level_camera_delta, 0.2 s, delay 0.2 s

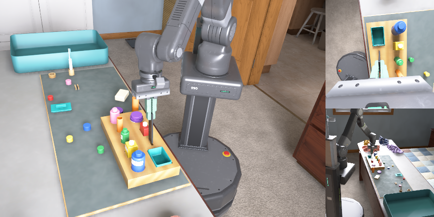R 2 537 772, 6 99 -13, -91 0 -41, 4. Base. Camera 1400, 4 55 83, 100 -8 0

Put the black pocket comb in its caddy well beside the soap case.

R501507502501500501497 B500500500
